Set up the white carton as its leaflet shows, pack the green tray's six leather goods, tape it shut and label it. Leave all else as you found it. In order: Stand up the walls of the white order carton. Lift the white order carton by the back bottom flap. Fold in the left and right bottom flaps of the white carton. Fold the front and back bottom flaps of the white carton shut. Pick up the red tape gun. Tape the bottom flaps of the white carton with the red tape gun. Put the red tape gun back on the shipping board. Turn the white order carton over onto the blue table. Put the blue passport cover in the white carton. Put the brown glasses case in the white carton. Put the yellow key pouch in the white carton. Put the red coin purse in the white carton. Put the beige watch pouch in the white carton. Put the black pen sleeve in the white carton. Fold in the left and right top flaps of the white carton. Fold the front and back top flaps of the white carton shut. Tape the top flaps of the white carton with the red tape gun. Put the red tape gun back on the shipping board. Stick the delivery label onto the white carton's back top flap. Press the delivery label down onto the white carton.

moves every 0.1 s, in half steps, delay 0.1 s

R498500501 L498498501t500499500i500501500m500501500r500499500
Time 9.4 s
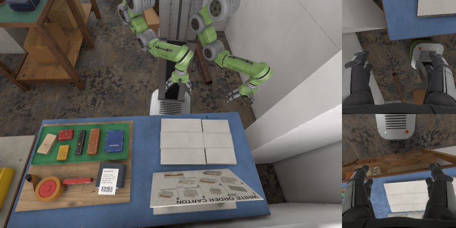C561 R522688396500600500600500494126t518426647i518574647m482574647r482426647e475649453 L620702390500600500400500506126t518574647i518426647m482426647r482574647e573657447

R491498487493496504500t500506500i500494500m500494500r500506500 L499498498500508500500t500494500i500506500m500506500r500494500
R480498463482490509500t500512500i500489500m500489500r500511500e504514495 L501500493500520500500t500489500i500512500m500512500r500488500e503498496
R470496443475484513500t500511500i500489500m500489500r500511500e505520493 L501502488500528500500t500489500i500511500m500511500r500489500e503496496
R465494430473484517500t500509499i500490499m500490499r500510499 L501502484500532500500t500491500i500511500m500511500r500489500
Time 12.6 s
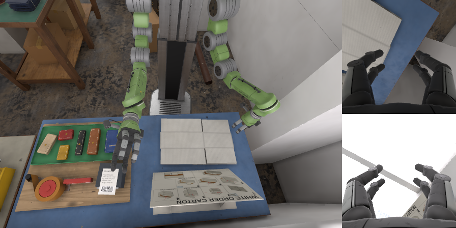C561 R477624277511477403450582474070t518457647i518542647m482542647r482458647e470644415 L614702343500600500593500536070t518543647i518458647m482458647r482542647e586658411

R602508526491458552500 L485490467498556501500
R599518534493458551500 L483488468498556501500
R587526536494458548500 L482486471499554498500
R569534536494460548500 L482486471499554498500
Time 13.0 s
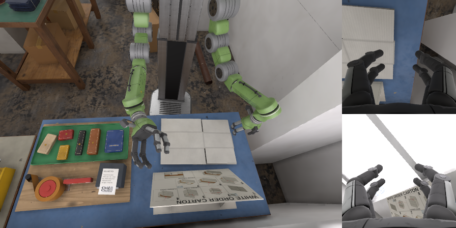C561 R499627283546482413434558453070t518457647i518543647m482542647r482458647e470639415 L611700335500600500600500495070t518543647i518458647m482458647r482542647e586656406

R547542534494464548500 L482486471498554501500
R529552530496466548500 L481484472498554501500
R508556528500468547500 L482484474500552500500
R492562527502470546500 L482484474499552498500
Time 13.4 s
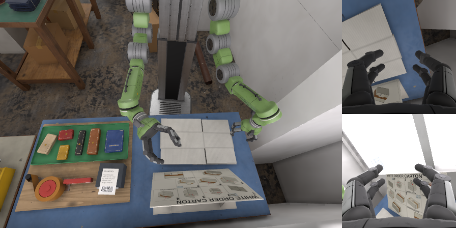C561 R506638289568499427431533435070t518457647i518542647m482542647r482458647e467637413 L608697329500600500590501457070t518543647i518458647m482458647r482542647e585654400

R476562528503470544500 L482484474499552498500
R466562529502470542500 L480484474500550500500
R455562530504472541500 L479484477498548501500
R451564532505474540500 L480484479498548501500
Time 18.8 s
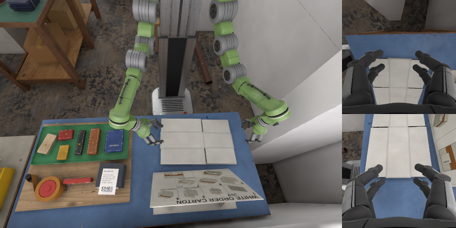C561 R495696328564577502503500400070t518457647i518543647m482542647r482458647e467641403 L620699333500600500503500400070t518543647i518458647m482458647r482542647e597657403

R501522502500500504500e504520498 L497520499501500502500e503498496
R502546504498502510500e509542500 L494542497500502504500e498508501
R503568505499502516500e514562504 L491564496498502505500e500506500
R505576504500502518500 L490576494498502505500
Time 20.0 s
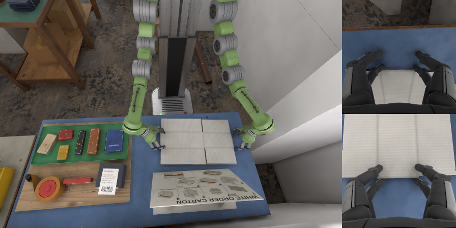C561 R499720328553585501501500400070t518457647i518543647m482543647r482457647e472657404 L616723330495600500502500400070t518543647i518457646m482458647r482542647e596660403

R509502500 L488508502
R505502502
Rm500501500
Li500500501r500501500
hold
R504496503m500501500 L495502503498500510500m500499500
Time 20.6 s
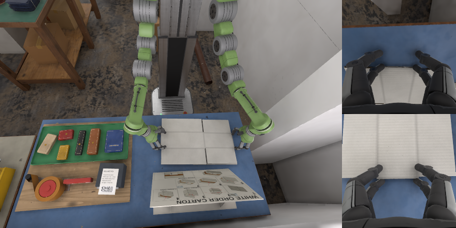C561 R500720328552585501502500400070t518457647i518543647m482543646r482457646e472657404 L614723330496600500502500400070t518543647i518457646m482457647r482542647e595660404

R504490503 L496496505499500519500
R504484500 L497496504498500522500
R504478500 L497496504498500522500
R506478503 L496498505500500521500m500499499r500501499
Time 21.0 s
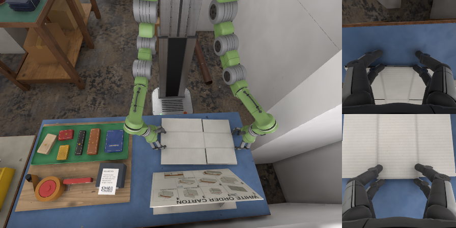C561 R500719328552585501502500400070t518457647i518543647m482543646r482457647e472657405 L615722330485599500501500400071t518543647i518456647m482457647r482543647e599657403

R506478503 L496498505500500521500
R508478503 L495498503500498521500
R510480502 L493498504499500519500m500499500
R512482501 L492498502498500514500
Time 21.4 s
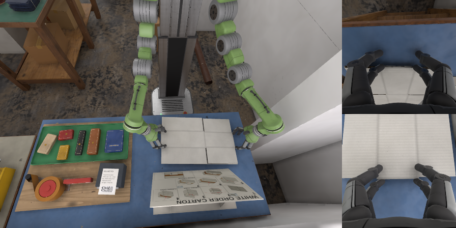C561 R500714328552585501502500400070t518457647i518543647m482543646r482457646e473655405 L615721330472596500501501400070t518543647i518457647m482456646r482543646e604652401

R513484502 L492500502499498512500r500500501
R514484502 L490500503498496510500m500501501
R515488503 L490500503497496508500m500502501
R515488503r500499501 Lm500503501
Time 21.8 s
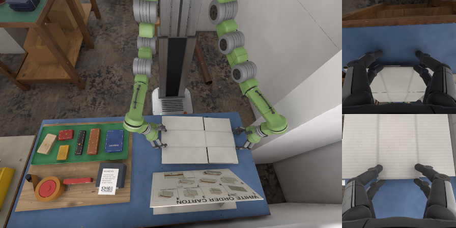C561 R501712328552586501502500400070t518457647i518543647m482544646r482458646e473654405 L615721330466594500500500400070t518543647i518457647m482455646r482544647e606650400

R513488502
R513482502501502493500 Lm500503501
R513476502501502488500 Lm500504501
R511472503502502486500 Li500500499
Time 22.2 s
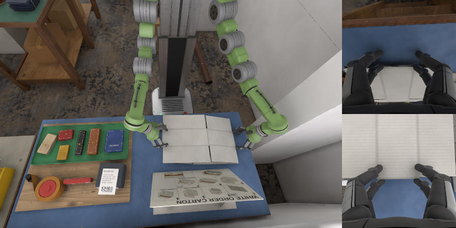C561 R502708328553584501503500400070t518457647i518543647m482543646r482457647e473652405 L615721330465594500500500400070t518543647i518457647m482455647r482543647e606649400

R511470503501502484500m500499501r500499501 Lm500504500
R512468501501502484500
R511470503501502484500r500498500
R508480503 L490500503i500500501m500503500r500499500
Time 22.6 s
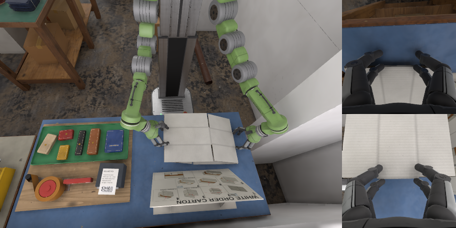C561 R504702328561579501502500400070t518457647i518543647m482543647r482457647e472650405 L615721330465594500501500400070t518543647i518457646m482457647r482544647e606650400

R506492503 L490500503501498502500
R505496502501500497500
hold
R504500503
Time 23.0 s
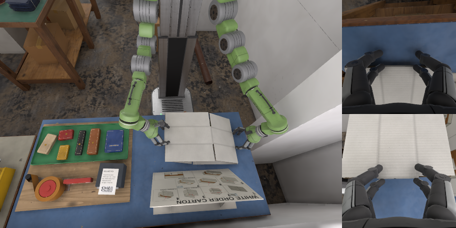C561 R504700328563577501502499400070t518457647i518543647m482543647r482457647e471650405 L615721330465594500500500400070t518543647i518457646m482458647r482543647e606649400

R506496503501500497500 Li500501501
R518476504 L493502504499498498500
R534454505 L493502504500498491500m500502500
R550444505 L493504504501498484500m500502499
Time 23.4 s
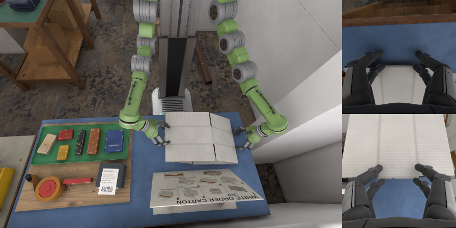C561 R506697328564577500501499400070t518457647i518543647m482543647r482457647e473648405 L615721330467594500501500400070t518543647i518457647m482458647r482543647e605651400

R559442505 L495504503499498480500
R567446503e528490492 L495504503499498485500m500501499r500499499
R572452503e528498490 L495504503500498491500e490514503
R577460505m500501500e531492490 L496504502
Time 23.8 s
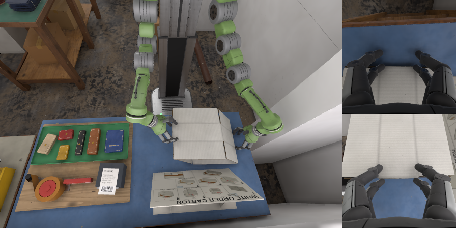C561 R516686328564577500501499400070t518457647i518543647m482543647r482457646e476645405 L615722330478598500501500400070t518543647i518457647m482458646r482543647e601656402

R579468504e534486491
R577480505e533490489
R573492505r500500501e531496490 Lm500501500r500501501
R565502504m500499500e529498491
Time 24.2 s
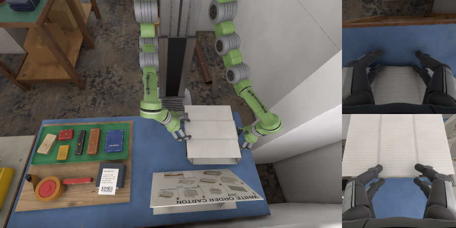C561 R533679329564577501502499400070t518457647i518543647m482544647r482456647e484643404 L615722330480598500501500400070t518543647i518457647m482458646r482542646e600656402

R555498501e525498491 Lm500500501
R539498502r500501500e519500492
R527498504 L496502505i500501500
R513498502 Lm500499500
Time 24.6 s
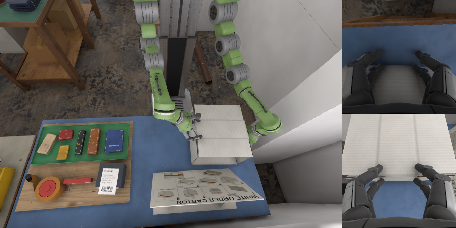C561 R543679329564577501502500400070t518457647i518543647m482543646r482456647e489643403 L615722330480598500502501400071t518543647i518457647m482458647r482543647e600656402

Rr500501499
hold
R499500503
Rr500501500 Lm500498500
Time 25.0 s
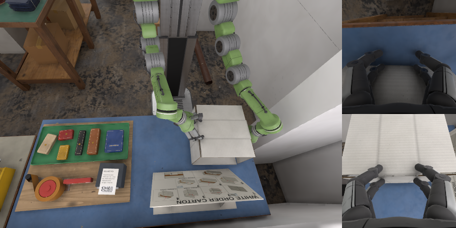C561 R545679329564577501502500400070t518457647i518543647m482543646r482457646e489643403 L615722330480598500502500400071t518543647i518457647m482458647r482543647e600656402

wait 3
R499498503 Lm500498500
R497498504 Lr500500499
hold
R499498503
Li500502500
hold
R486498503t500505500i500495500m500494500r500506500 L500492504499500503500t500495500i500506500m500505500r500494501
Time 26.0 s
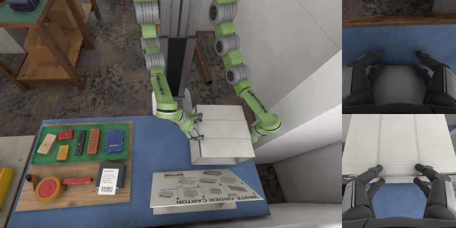C561 R545679329564577501502500400070t518457647i518543647m482543646r482457646e489643403 L615722330480598500502500400071t518543647i518457646m482457647r482543646e600656402

R458498502t500511500i500489500m500489500r500511500 L511474503t500489500i500511500m500511500r500488501
R428498501t500504500i500497500m500497500r500503500 L522448504498498505500t500488500i500512500m500512500r500488500
R406498502t500509498i500487498m500487498r500513498 L528428506497496508500t500496500i500503500m500503500r500497500
R394500504t500520495i500471492m500471492r500529492 L527426513497490508500t500487497i500519496m500519496r500481496
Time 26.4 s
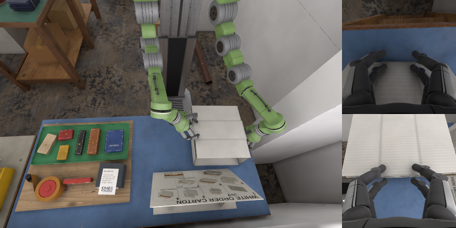C561 R534678329564577501501500400056t518464647i518536647m482536646r482464646e483643405 L618715330477597499502500400049t518532647i518467646m482467647r482532647e604653402

R391504503t500531490i500457483m500457483r500543483 L522432520498480505500t500475491i500535487m500535487r500465487
R406502511492488506500t500497502i500506502m500506503r500494503 L513444525498474505500t500498501i500502501m500502501r500499501
R431498527479470516500t500485505 L504456525498472505500t500508503m500489504r500512504
R463492542466458522500m500523507r500477507 L500466525497470504500t500512504
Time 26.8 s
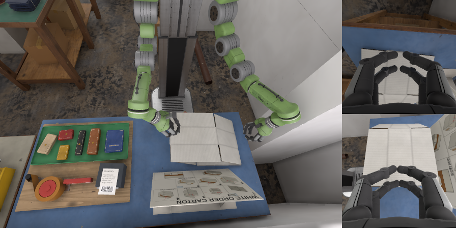C561 R513679330562578501507495400017t518480644i518513642m482515643r482486643e475643407 L623702333473596493517498402020t518520645i518484643m482484644r482516643e606654407

R497488549462450527500e519520535 L500468525497470504500
R516486552459446530500e527526538 L501468527497470504500i500497500
R523486551459446529500m500501500 L501468524497472504500
R523488551460446528500 L499470523496472505500
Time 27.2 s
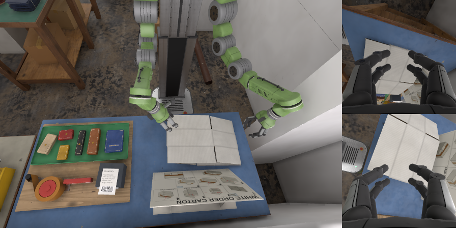C561 R512677340546589496544473414045t518470647i518530646m482530646r482470646e480648416 L623695338474595485539496408039t518528647i518473647m482473647r482527647e605656414

R520486551460446528500 L499468523497470504500
R518486552460448528500 L499468523497470504500
R518486552460448528500 L499466523497470504500
R518488552460448528500 L499468523497472504500
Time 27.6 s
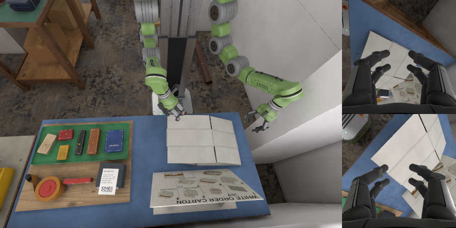C561 R516674350531593483578465449045t518470647i518530646m482530646r482469646e484655428 L623689342475594477558495419040t518528647i518472646m482473647r482528647e603658420

R518488552460446528500 L499468523497472504500
R518488552462446527500 L499470523497472504500
R517488550460448528500 L499468523497470504500
R516494548460448528500 L499468523497470504500
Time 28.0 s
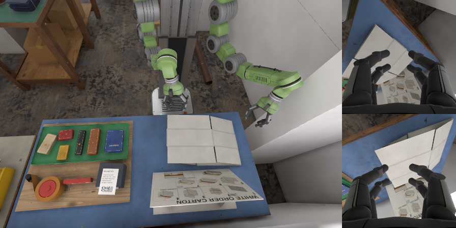C561 R520672360522591466596474493045t518470647i518530646m482531646r482469646e485665439 L623682347479593470574495433040t518528647i518472646m482473647r482528647e601658426

R519502544461448529500 L497468524497470504500
R521516536465448532500 L497468524497472504500
R525532525468450537500 L499468523496472502500
R525546518470450541500 L500468521496470502500
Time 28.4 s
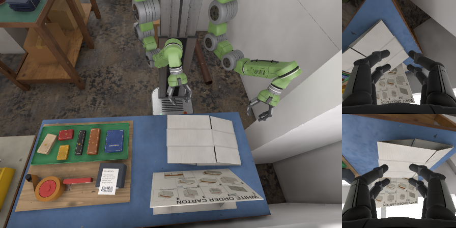C561 R523673367519585450595496530045t518470647i518530646m482530646r482469646e485675445 L623676351483592464586496449040t518528647i518472646m482473647r482528647e599658430

R527556513469450544500 L498468522497470504500
R526560511469452544500 L499468523497472504500
R526560511469452544500 L499468523497472504500
R524560512469452544500 L497468524497470504500
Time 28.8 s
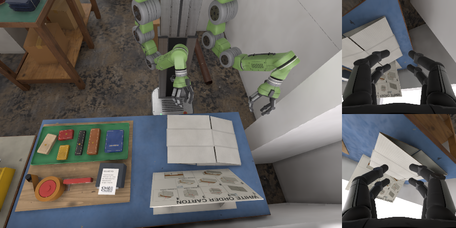C561 R530685370514575436571538560045t518470647i518530646m482530646r482469646e482689456 L624669356491590458596497472040t518528647i518472646m482473647r482528647e596656436

R524560512469452544500 L496468522497470504500
R524558512469450544500 L498468522496470502500
R524560512469450544500e473506526 L498468522496470502500e493502508
R523556510470456538500e457504534 L498470522497474504500
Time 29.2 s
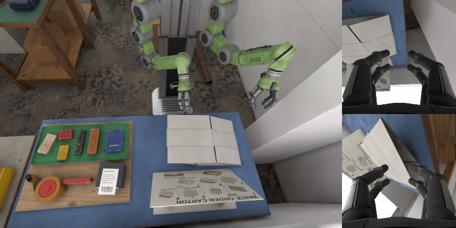C561 R536698372516564425529569566045t518470647i518530646m482530646r482469646e473693464 L624662360499589454600498494040t518528647i518472646m482473647r482528647e593656439

R519548510474462532500e463500528 L498476517497478504500
R511528508483474520500 L499482512498486501500
R505514504494488510500
R501502502
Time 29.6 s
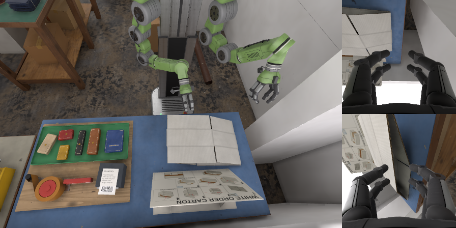C561 R540706373522556420499582558045t518470647i518530646m482531646r482469646e468693468 L624658363504588453600500508040t518528647i518472646m482473647r482528647e592655441

L499500503500500500500
L499498503
R504500491499502498500t500505500i500495500m500495500r500505500
R516500471
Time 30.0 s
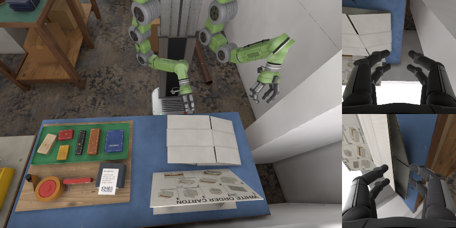C561 R540706373522557420499582558045t518470647i518530646m482530646r482469646e468693468 L624658363504588453600500508040t518528647i518472646m482473647r482528647e592655441

R524502456t500505500i500495500m500495500
R524504451t500504500i500496500m500496500r500504500
R518506457t500508497i500489497m500490497r500511497
R507506462499500498500t500501500i500498500m500499500r500501500
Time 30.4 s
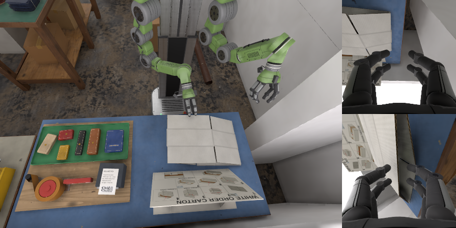C561 R545707363522556420499582557031t518477647i518524646m482524646r482475646e476694462 L624658363504588453600500508040t518528647i518472646m482473647r482528647e592655441

R500506475m500501501r500500501
R497502490
hold
hold
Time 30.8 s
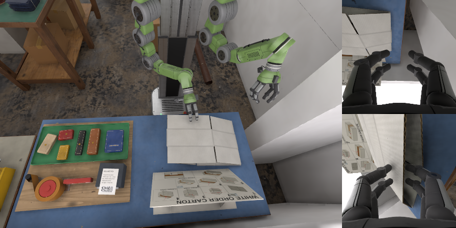C561 R546708359522556420500582557029t518477647i518522646m482523647r482477647e478694460 L624658363504588453600500508040t518528647i518472646m482473647r482528647e592655441

hold
Rt500505500i500496500m500495500r500505500
hold
Rt500505500i500495500m500495500r500505500
Rt500505500i500495500m500495500r500505500
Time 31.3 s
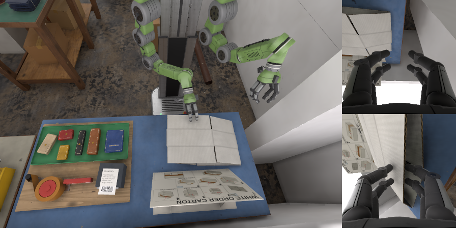C561 R546708359522556420500582557022t518481647i518519646m482519647r482481647e478694460 L624658363504588453600500508040t518528647i518472646m482473647r482528647e592655441

Rt500505500i500496500m500495500r500505500
Rt500505500i500495500m500495500r500505500
Rt500505500i500495500m500495500r500505500
Rt500505500i500495500m500494500r500505500
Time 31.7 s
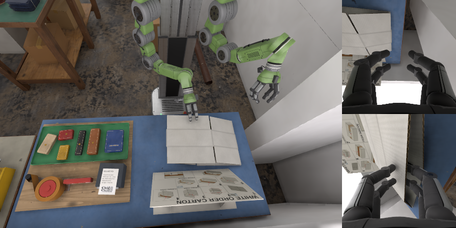C561 R546708359522556420500582557012t518486647i518515646m482515647r482486647e478694460 L624658363504588453600500508040t518528647i518472646m482473647r482528647e592655441

Rt500500499i500495500m500499500r500506500
Rt500499499i500495500r500506500
Ri500495500r500505500
Ri500498500
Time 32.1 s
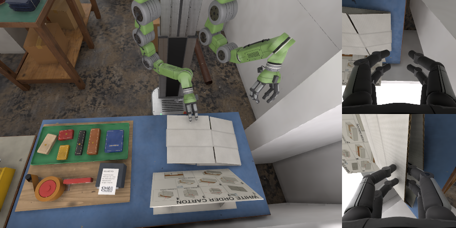C561 R546708359522556420500582557006t518487647i518509647m482514648r482493647e478694460 L624658363504588453600500508040t518528647i518472646m482473647r482528647e592655441

Rt500512495i500484492m500481492r500516491
Rt500522488i500469480m500466480r500531479
Rt500528483i500460469m500457469r500541467
Rt500525485m500459471
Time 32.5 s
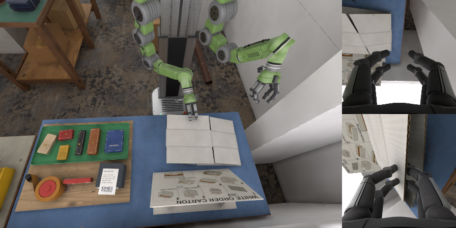C561 R546708359522555420500582557000t518492644i518506646m482510646r482494646e478694460 L624658363504588453600500508040t518528647i518472646m482473647r482528647e592655441

Ri500462471m500460472
Rm500461473
hold
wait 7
R498478501504500500500
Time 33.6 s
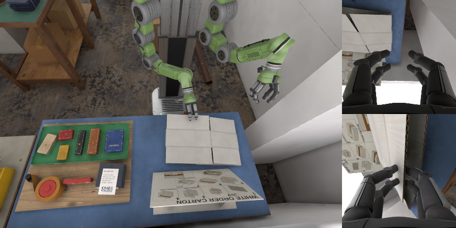C561 R546708359522555420500582557000t518493644i518506645m482509646r482494646e478694460 L624658363504588453600500508040t518528647i518472646m482473647r482528647e592655441

R498454501507500501500
R498432501512500501500
R498418501513500500500
R499410498516500501500
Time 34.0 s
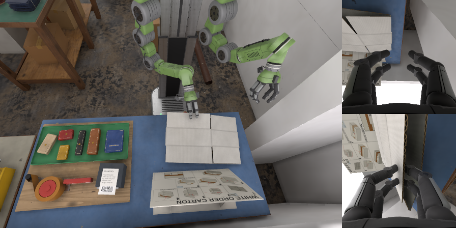C561 R546698359522559423500579561000t518493644i518506645m482508645r482494646e483692456 L624658363504588453600500508040t518528647i518472646m482473647r482528647e592655441

R498412496519500501500
R499414489527500499500m500463474r500541467e561462423
R501420484534500500500e566450407
R498428479537500501500
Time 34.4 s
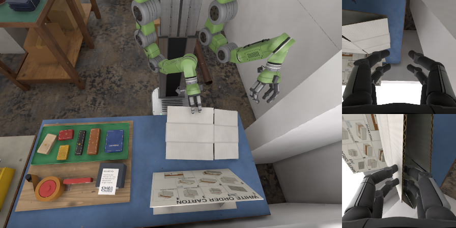C561 R546680358522571433501569573000t519493644i518506645m482508645r482495646e494684441 L624658363504588453600500508040t518528647i518472646m482473647r482528647e592655441

R497434477537500501500
R497440477538500503500
R496442475538498503500
R497448472537498501500
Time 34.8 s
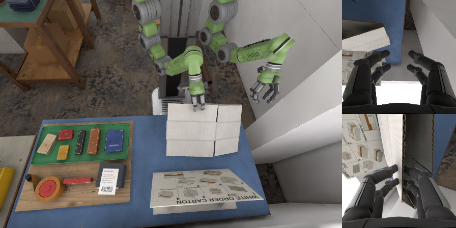C561 R546667353521586454500547588000t519493644i518506645m482508645r482495646e502666424 L624658363504588453600500508040t518528647i518472646m482473647r482528647e592654441

R497458468537498501500
R497468461538500500500
R498476458536500499500
R498484462530500500500
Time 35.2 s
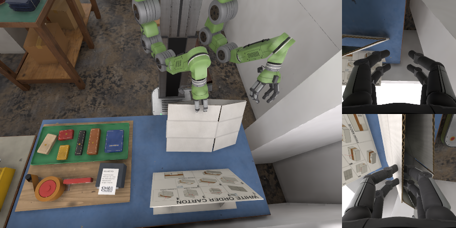C561 R546660346521595476500525597000t519493644i518506645m482508645r482495646e503648414 L624658363504588453600500508040t518528647i518472646m482473647r482528647e592654441

R497488472523500501500
R498494488513500500500
Re496464500
Re497476506
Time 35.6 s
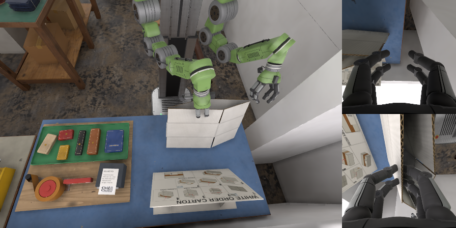C561 R546657340522597493500507600000t519492644i518505645m482508645r482495646e503635405 L624658363504588453600500508040t518528647i518472646m482473647r482528647e592654441

R497498504
R496498502501498502500
R498492501i500463473m500464475e503490496 L498492501e501494497
R498480501e501482497 L498480501e501482497
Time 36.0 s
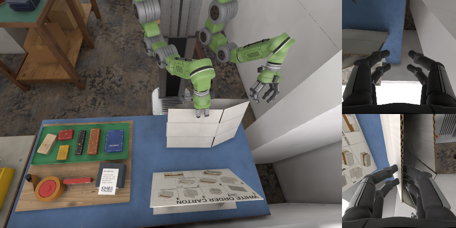C561 R546657340521597493499507600000t519492644i518505645m482508645r482495646e503634405 L624658363504588453600500508040t518528647i518472646m482473647r482528647e592654441

R497466504e502468499 L496464502e501468497
R496454505e500456500 L496454505e501458497
R497444504e501446497 L497444504e501448497
R497444504e501448497 L497446504e501448497
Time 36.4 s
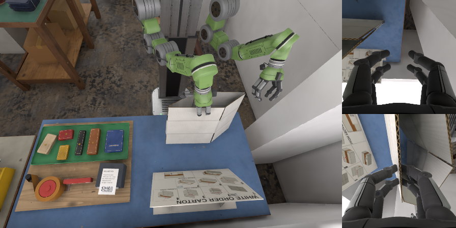C561 R546649340521598493499507600000t518492644i518505645m482508645r482495646e503625405 L624650363504588453600500508040t518528647i518472646m482473647r482528647e592645441

R499448503e501452497 L499450503e503452496
R498454501e499456498 L498454501e501456497
R496452502e499454498 L496452502e501454497
R496454502e499456498 L496454502e501456497
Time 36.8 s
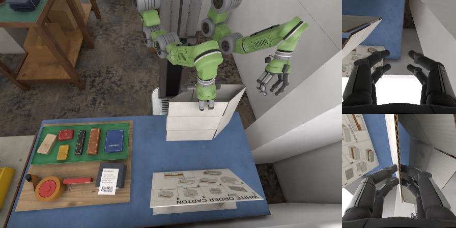C561 R546640340521598493499507600000t518492644i518505645m482508645r482495646e504617405 L624641363504588453600500508040t518528647i518472646m482473647r482528647e592637441

R497454504e499456498 L497454504e501456497
R497454504e499458498 L497454504e501456497
R497454504e499458498 L497456504e501458497
R497458504e499460498 L496458502e501460497
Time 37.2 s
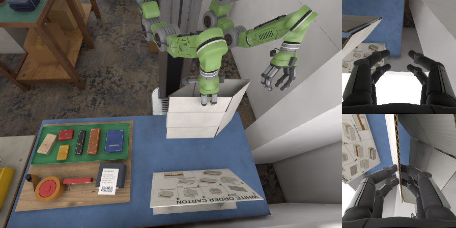C561 R546629340521598493499507600000t518492644i518505645m482508645r482495646e504605405 L624630363504588453600500508040t518528647i518472646m482473647r482528647e592626441

R496458502i500464474m500465476r500541466e499460498 L496458502e501460497
R496464502e499466498 L496464502e501464497
R496474502e500476500 L497474504e500474500
Re500490500 Le500488500
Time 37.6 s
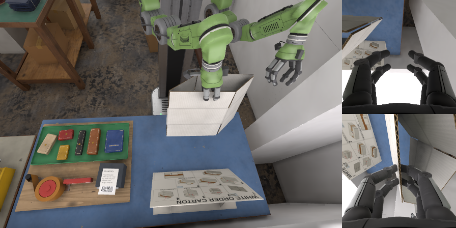C561 R546622340521598493499507600000t518492644i518505645m482508645r482495646e503599405 L624623363504588453600500508040t518528647i518472646m482473647r482528647e592620441

hold
hold
hold
R497496504
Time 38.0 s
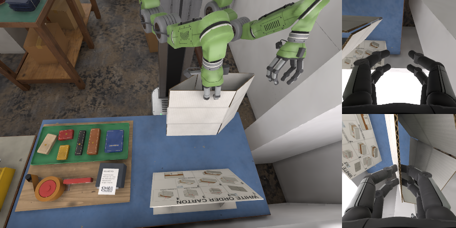C561 R546621340521598493499507600000t518492644i518505645m482508645r482495646e503598405 L624622363504588453600500508040t518528647i518472646m482473647r482528647e592618441

B501499500
B505493500
B514482500
B523470500
